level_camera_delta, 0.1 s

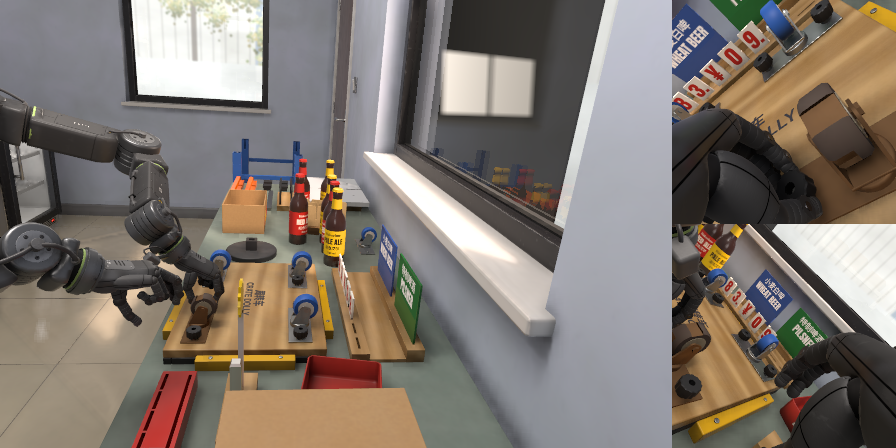R -265 367 630, 30 93 22, 75 -37 55, 50, tips 13 8 104, 20 71 105, 5 71 105, -8 34 56, -18 33 50. L -247 468 835, 0 100 0, -96 0 -27, 17, tips 21 -23 104, 18 -54 105, 4 -50 104, -9 -36 47, -18 -35 42. Base. Camera 519, 2 31 95, 100 -6 0

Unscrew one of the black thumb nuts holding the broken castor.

R500500500500500500501t500500500i500500500m500500500r500499500l501500500 L500499498500500500486t499491498i500505499m500503499r500501501l500500500 B500500500
